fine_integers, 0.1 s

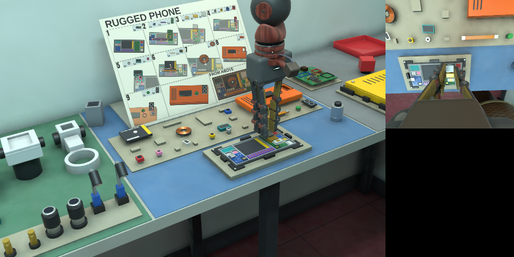R 409 316 46, 0 0 -100, 12 -99 0, 22. Camera -375 778 545, 83 -29 -48, -36 -93 -6
40867,31563,4606,-31346,-1941,7,2159

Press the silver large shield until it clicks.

40873,31548,4573,-31335,-1939,15,0
